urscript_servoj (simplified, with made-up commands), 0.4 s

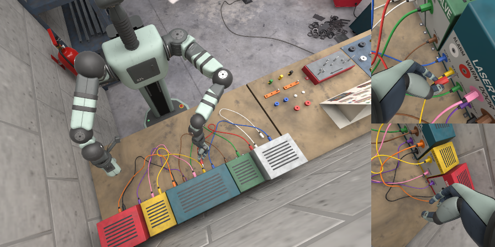R joints 147 -16 -33 102 -34 -35 -3, 488 -285 318, -40 -20 -90, 90 8 -42, 12, tips 12 22 105, 13 57 105, 5 36 62, -8 34 55. L joints 89 24 82 87 67 24 82, 601 81 147, 57 -58 -59, -1 -72 70, 4, tips 15 -28 104, 13 -50 105, 6 -38 53, -9 -37 47. Torso joints 793. Base. Camera 731 17 1092, -35 7 -93, 40 91 -8
right: servoj([2.5693, -0.2828, -0.5822, 1.7716, -0.6010, -0.6025, -0.0576])
right: rq_move(217)
right: set_thumb([0.012, 0.022, 0.105])
right: set_index([0.013, 0.057, 0.105])
right: set_middle([0.005, 0.036, 0.062])
right: set_ring([-0.008, 0.034, 0.055])
left: servoj([1.5528, 0.4211, 1.4343, 1.5150, 1.1613, 0.4196, 1.4286])
left: rq_move(243)
left: set_thumb([0.015, -0.028, 0.104])
left: set_index([0.013, -0.050, 0.105])
left: set_middle([0.006, -0.038, 0.053])
left: set_ring([-0.009, -0.037, 0.047])
set_torso([0.793])
set_base([0.000, 0.000, 0.0000])

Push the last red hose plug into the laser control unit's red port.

right: rq_move(218)
right: set_index([0.013, 0.056, 0.105])
left: servoj([1.5464, 0.4019, 1.4292, 1.4748, 1.1501, 0.4171, 1.4268])
left: rq_move(255)
left: set_thumb([0.016, -0.038, 0.101])
left: set_index([0.015, -0.039, 0.101])
left: set_middle([0.006, -0.038, 0.052])
left: set_ring([-0.009, -0.036, 0.047])
set_base([0.000, 0.000, 0.0004])
